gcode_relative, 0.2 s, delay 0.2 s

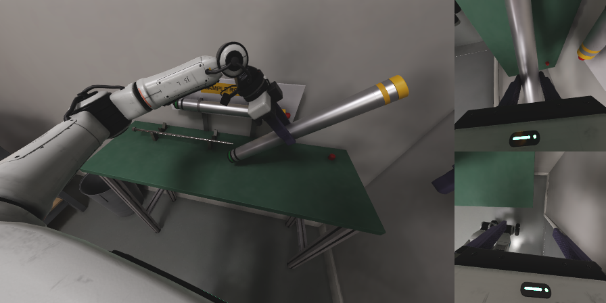R 416 -350 253, 0 0 -100, 0 -100 0, 128. L 546 -25 203, 20 -65 -74, 98 17 12, 47. Base. Camera 148 28 480, 67 24 -70, 34 -94 0

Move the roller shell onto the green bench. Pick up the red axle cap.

T2 G91 G1 X-7.4 Y43.6 Z-34.2 A10.8 B2.7 C0.3 S34.7
